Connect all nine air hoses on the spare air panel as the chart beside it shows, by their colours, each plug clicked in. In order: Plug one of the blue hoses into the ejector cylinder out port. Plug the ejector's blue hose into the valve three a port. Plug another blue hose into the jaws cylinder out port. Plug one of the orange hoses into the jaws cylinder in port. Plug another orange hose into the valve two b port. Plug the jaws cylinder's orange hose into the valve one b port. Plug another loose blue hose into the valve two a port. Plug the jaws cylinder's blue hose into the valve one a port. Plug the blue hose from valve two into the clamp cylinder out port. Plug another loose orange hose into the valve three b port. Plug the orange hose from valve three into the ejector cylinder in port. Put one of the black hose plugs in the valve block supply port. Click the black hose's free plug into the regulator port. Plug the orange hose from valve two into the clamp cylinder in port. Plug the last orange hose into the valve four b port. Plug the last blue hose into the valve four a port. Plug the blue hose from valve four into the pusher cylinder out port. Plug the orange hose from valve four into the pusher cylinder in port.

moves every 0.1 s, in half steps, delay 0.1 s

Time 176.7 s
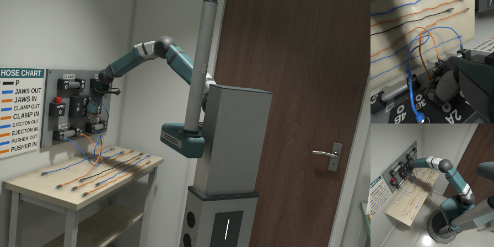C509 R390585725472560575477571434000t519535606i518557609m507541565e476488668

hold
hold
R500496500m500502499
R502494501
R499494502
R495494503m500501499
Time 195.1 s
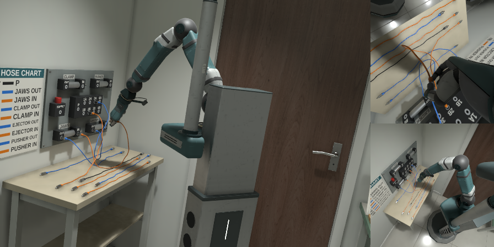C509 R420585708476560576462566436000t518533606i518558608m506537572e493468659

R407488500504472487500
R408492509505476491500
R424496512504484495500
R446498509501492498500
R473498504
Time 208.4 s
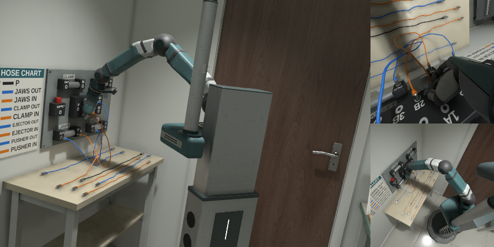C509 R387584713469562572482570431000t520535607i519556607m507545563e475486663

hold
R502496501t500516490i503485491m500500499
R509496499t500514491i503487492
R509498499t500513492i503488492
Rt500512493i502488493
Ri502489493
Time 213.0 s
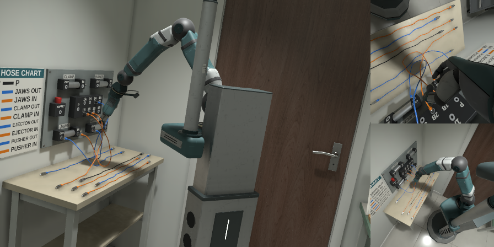C509 R420581702478563575461564434012t517528606i517566607m506544574e497465656

R576516519494534513500
R570518525494534513500
R565520532494534513500
R559524539494534511500
R552526545494534511500
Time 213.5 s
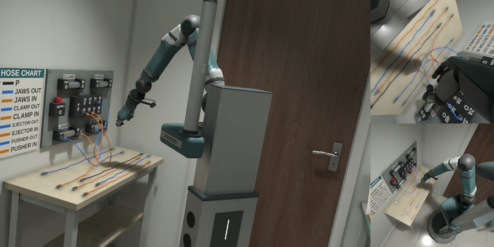C509 R440586708494566575434554448012t517528606i517566607m506544574e503463658

R547528549494534513500
R538528555496534513500
R535532558496534513500
R530534563496534513500
R522536566497534516500
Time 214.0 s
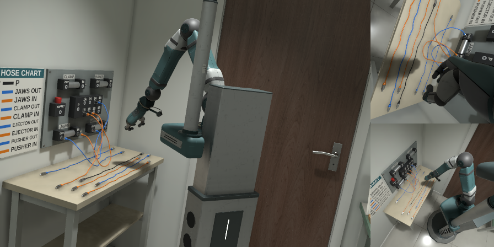C509 R451595722510570571414542470012t517528606i517566607m506544574e501468669

R515538568497532516500
R507540572497532516500
R500540576496532518500
R491544577496530520500
R482548578497530520500
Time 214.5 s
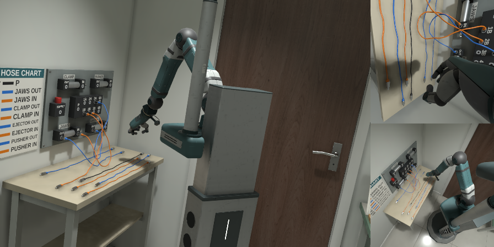C509 R454606741520575563404527498012t517528606i517566607m506544574e496480683

R471550581497528522500
R459550579496526524500
R447550575496526526500
R437550569496522526500
R429546561496518524500
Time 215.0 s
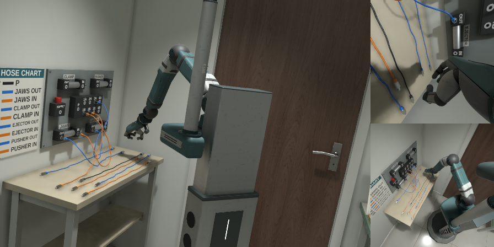C509 R443620763518582554403506523012t517528606i517566607m506544574e490500696

R423542548497514522500
R427536535497508516500
R441526525499502508500
R459516514501498504500
R478506503
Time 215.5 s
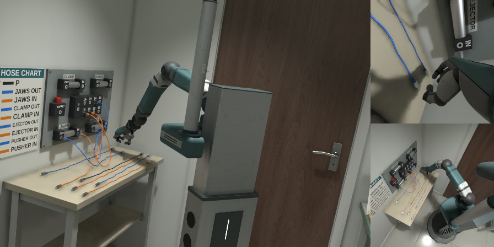C509 R426630774511586549405494532012t517528606i517566607m506544574e484517699

hold
hold
hold
hold
hold
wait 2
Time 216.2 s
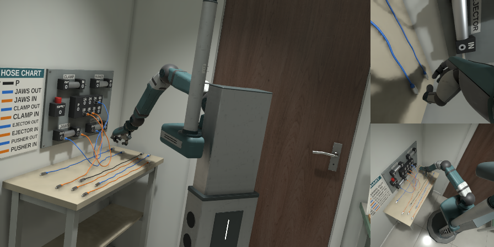C509 R424631774510586550405493531012t517528606i517566607m506544574e484517699

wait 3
R485510512
R470520526
R456532536500498500500
R447538544
R459542539
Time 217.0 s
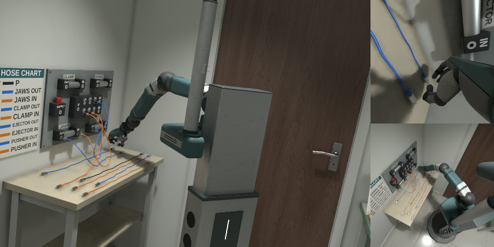C509 R416637782510586549405494530012t517528606i517566607m506544574e482533700

R476542528
R490532516
R500522506
R501510503
R500504500
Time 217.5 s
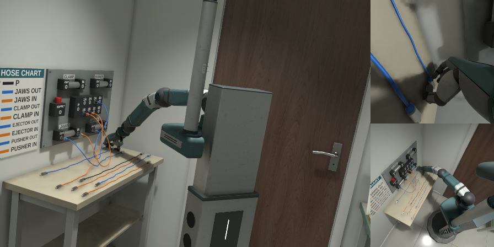C509 R413645786510586550405493530012t517528606i517566607m506544574e482546700

hold
hold
Rt501504500i501495500
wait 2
Rt500502500i500495500
Rt500502500
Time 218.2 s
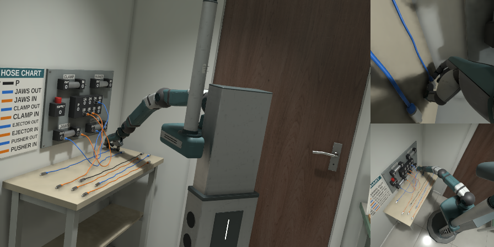C509 R413645786510586550405493530006t518532606i518561607m506544574e482547700

Rt500498500i500495500
Rt500500499i500498499
Rt501505498i501495497m500500497
Rt501511495i502492494
Rt501512495i502490494m500500497
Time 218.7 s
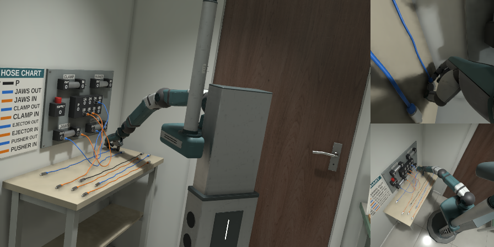C509 R413645786510586550405493530003t518533606i518557607m506544573e482547700

Rt501508497i502491496m500500497
Rt501506498i501494498m500500497
Ri501494497m500500497
Rm500500497
Rm500500497
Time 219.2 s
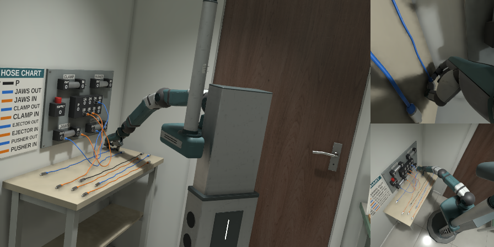C509 R413644786510586550405493530002t518534606i519558608m506544568e482547700

Rm499496501
Rm499496501
Rm499497502
Rm500497503
hold
Rm500498503
hold
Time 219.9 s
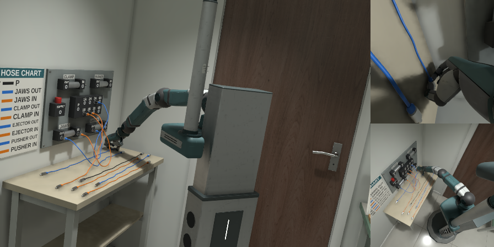C509 R413645786510586550405493530000t518534606i518558608m506537572e482547700

hold
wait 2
R511496497500502500500
R524492491
R537482483
R551472475501500496500
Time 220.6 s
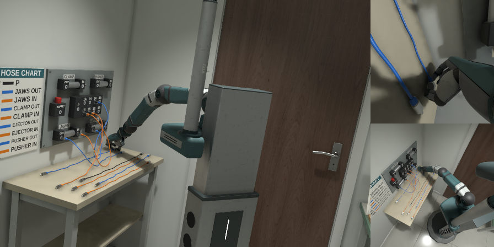C509 R417643784510586550405493531000t518534606i518558608m506537572e482538701

R563462462502494488500
R571454452502488482500
R572446444502484475500
R567442438503478473500
R558440433503476473500
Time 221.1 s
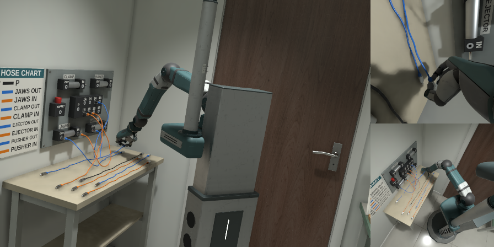C509 R435630770518582555402509519000t518534606i518558608m506537572e486510699

R551438431503474473500
R542438432503472473500
R534436431502472475500
R525436430501472477500
R520438433501470477500
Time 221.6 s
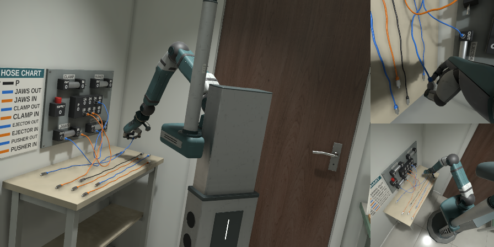C509 R446612751520575563405530495000t518534606i518558608m506537572e492487687

R513438435501468477500
R505438436501468479500
R497440440502468482500
R490442442502468482500
R485444444502466482500
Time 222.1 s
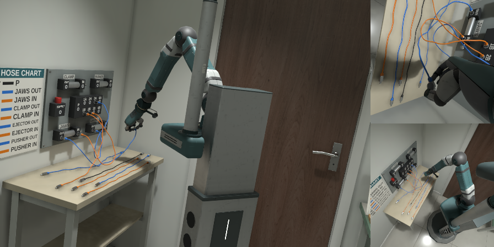C509 R446596734513570570418547469000t518534606i518558608m506537572e498471673

R478446446501466484500
R470446452501466484500
R462448456503466484500
R454452461503466486500
R446456467503466486500
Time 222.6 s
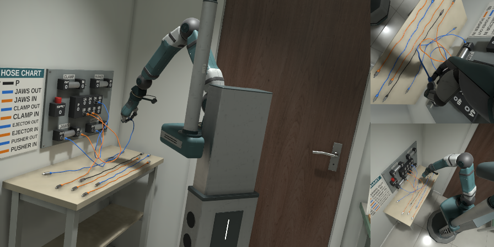C509 R437581721499567575440559447000t518534606i518558608m506537572e502464662

R439460475503466486500
R432466482503466486500
R425470490503466486500
R418474500503468486500
R413482509502472488500
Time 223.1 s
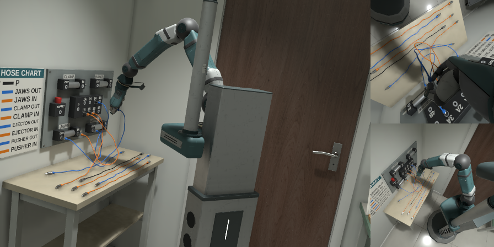C509 R418572717484566574468567433000t518534606i518558608m506537572e495468661

R415490514501476490500
R432494515502484494500
R451496513501492498500
R474498508
R491500501502498501500
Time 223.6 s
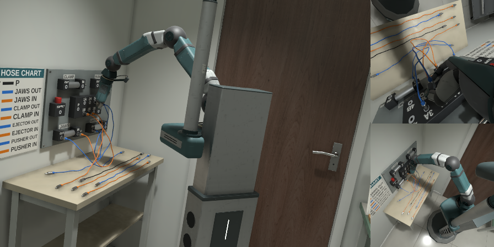C509 R401570721479566572481569430000t518534606i518558608m506537572e484477664

hold
hold
hold
hold
hold
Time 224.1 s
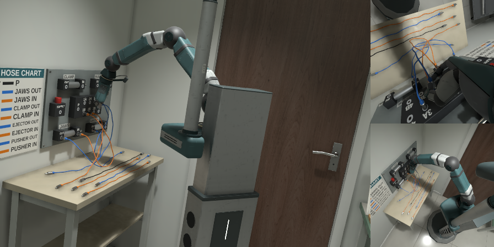C509 R401570720478566572481570431000t518534606i518558608m506537572e484477664

hold
hold
R500498500500500500500
hold
hold
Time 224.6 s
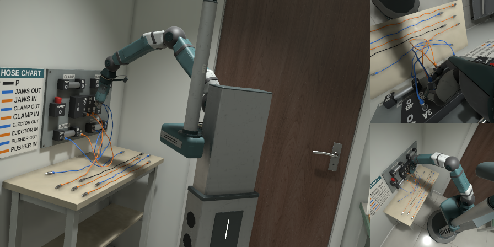C509 R401570720478566572481570431000t518534606i518558608m506537572e485477664

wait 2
R489502507498502499500
R475504511498504499500
R470506513498504499500
R470504513498504499500
R476502509
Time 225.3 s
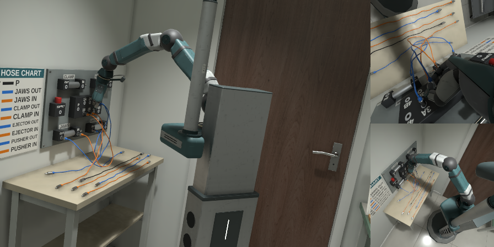C509 R396571723480567572480569430000t518534606i518558608m506537572e480482667

R484500505
R491500503
R493500502
R495498503
R495498503
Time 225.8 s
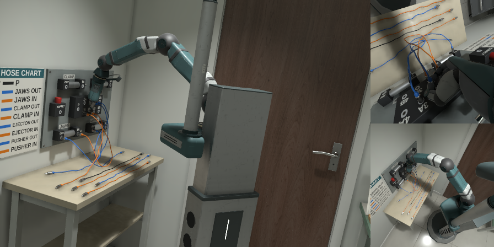C509 R392571724481567571479568430000t518534606i518558608m506537572e478485667

R495500503
R492500504
hold
hold
hold
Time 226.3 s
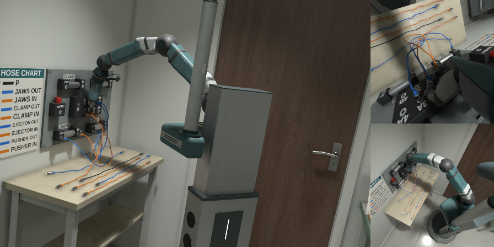C509 R391571724481567571479568430000t519534606i519558608m506537572e477486668

Rt498502499i500499499m501506502
R496500501t499507497i501494497
R493498502t500512494i502489494m501503500
R491498503t501518490i503484490m500500497
R488500504t502520489i504482489
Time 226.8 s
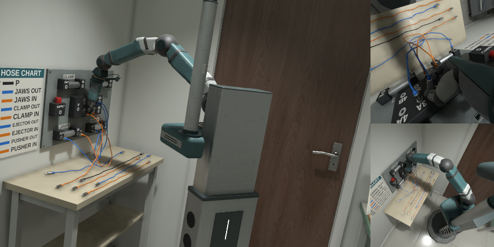C509 R391571724481567571479568430001t519534606i518558608m507542573e477486668

R488500504t501521487i504481487m500500497
Rm500500497
Rm500500497
R496500505m500500497
R499500502
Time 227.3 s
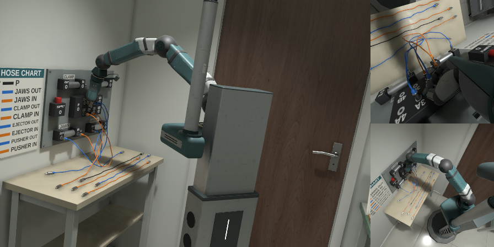C509 R390571724481567571479568430000t522535607i519558608m507542568e476487668

Rm500501497
R499500502
hold
Rt498521486m500501499
Rm499497505
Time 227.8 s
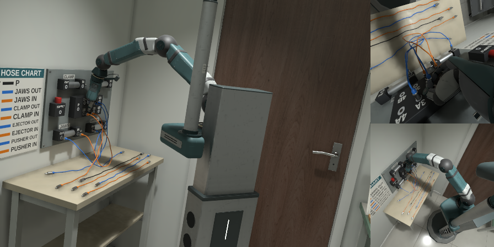C509 R390571724481567571479568430001t522535607i519558608m507543564e476487668

R499500502
Rm499497505
Rm500497504
Rm500497504
Rm500497504
Rm500497504
hold
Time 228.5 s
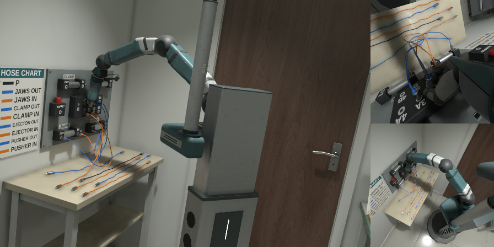C509 R390571724481567571479568430000t521535607i519558608m506535575e477487668

hold
hold
R504502499
R507502498
R507502498
hold
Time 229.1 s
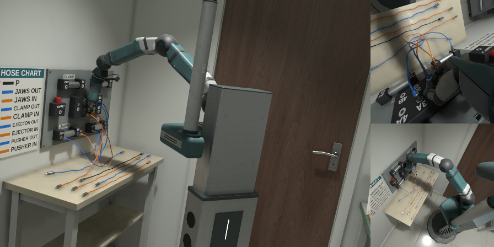C509 R391571724481567571479568430000t521535607i519558608m506535576e477486668

hold
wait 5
R505500497
R509500497
R502498501501494498500
R491496503503488497500
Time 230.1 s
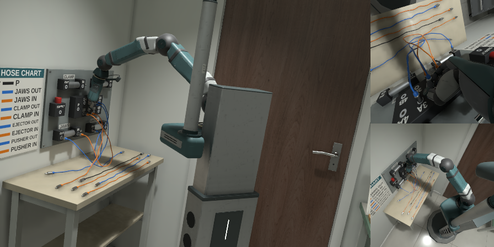C509 R392571724480567571480569430000t521535607i519558608m506535576e478485667

R486498504
R489500503
R493498502
R495498503
hold
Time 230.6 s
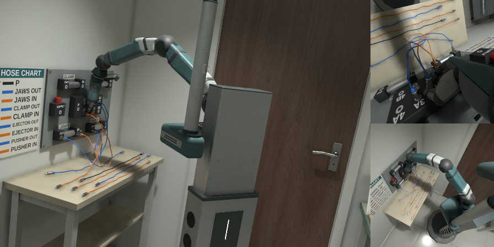C509 R390571725478567571484569430000t521535607i519558608m506535576e476487668

R496498501500500500500
hold
hold
R503500499
R507500498
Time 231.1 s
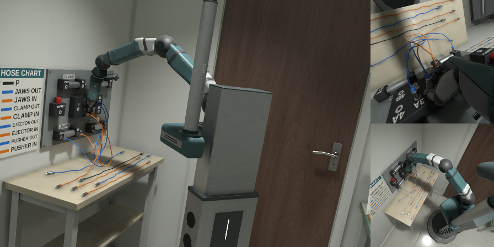C509 R389571725478567571484569430000t521535607i519558608m506535576e476487668

R507502498
R504504501
R499504504
R495502503
R493498502
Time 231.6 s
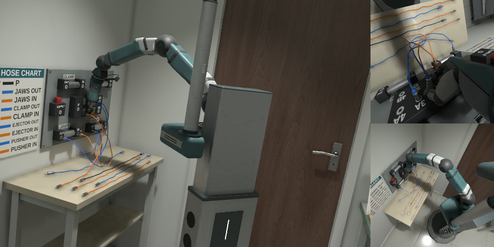C509 R390572725478567571484569430000t520535607i519558608m506535576e476487668

R491500503
hold
hold
R497500501
R502498501
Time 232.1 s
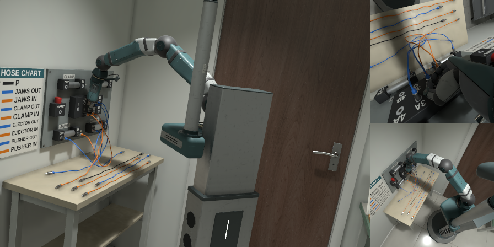C509 R390572725478567571484569430000t521535607i519558608m506535576e476487668

R503496499
R501494498
R498496499
R495498503
R494500504
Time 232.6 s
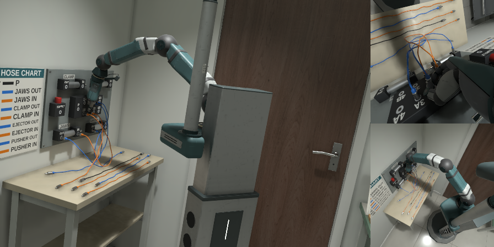C509 R390571724478567571484569430000t520535607i519558608m506535576e476487668

R492500504
hold
R493498502
hold
hold
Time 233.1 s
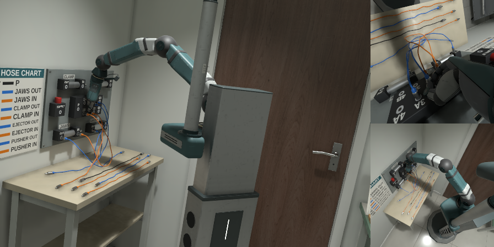C509 R390571725478567571484569430000t520535607i519558608m506535576e476487668

R505498497
R519498494
R537500489500502500500
R553500486499504502500
R570502481499512504500
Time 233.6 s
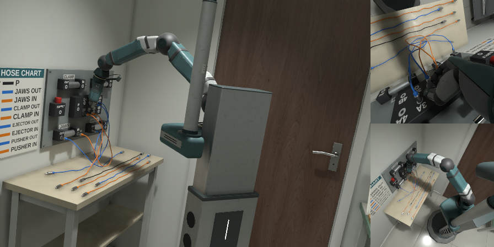C509 R395571723478566571483570430000t520535607i519558608m506535576e481480666

R578504480499518508500
R584508482500524513500
R587510487497528514500
R584514494497530514500
R582518502497530514500
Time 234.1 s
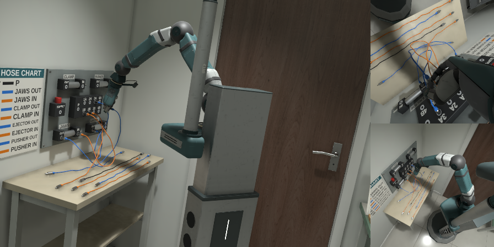C509 R418573719486565575462566435000t520535607i519558608m506535576e496467661

R578524512497532514500
R573528520499534516500
R565534532499534516500
R556536542497534514500
R544542551497532514500
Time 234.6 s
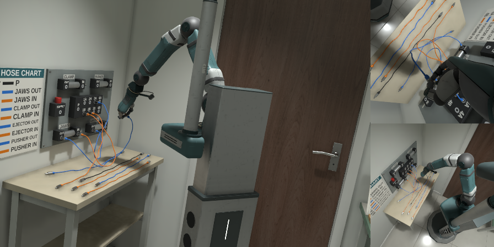C509 R436580723498565576436558449000t520535607i519558608m506535576e502464662

R533544558499532516500
R523546563501532517500
R513550568500532519500
R504552571500530519500
R497552573500528519500
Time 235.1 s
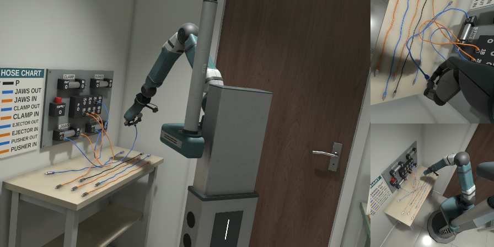C509 R445594740512568573414544474000t520535607i519558608m506535576e497474677

R489550570500528519500
R481550570499526521500
R475550568501524522500
R469550566501522522500
R464550562499520521500
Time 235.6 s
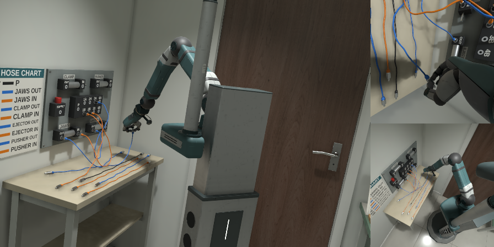C509 R441608759517571568403526497000t520535607i519558608m506535576e491490690

R461550561499518521500
R456548557501516522500
R452550554501516523500
R447550550501514523500
R444550547499512523500
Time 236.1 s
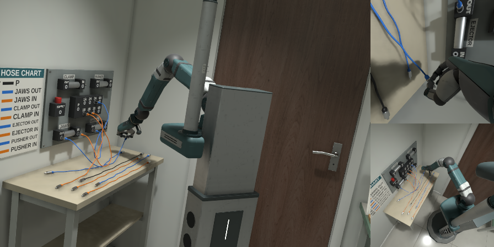C509 R430622776514575564401506514000t519535607i519558608m506535576e486512699

R440550539500510519500
R440550533499506515500
R453550522
R468546508501498503500
R483536501
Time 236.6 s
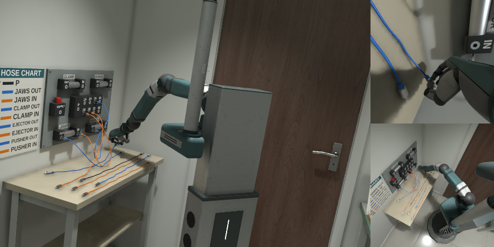C509 R417636785508578562402494521000t519535607i519558608m506535576e482535701

R492528497
R496522499
R498520499
R498512499
hold
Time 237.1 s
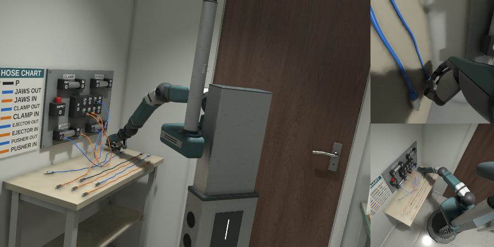C509 R415643785508577563402493520000t519535607i519558608m506535576e482541701

hold
hold
hold
Rt501512493i502488493
Rt500501499i500499499
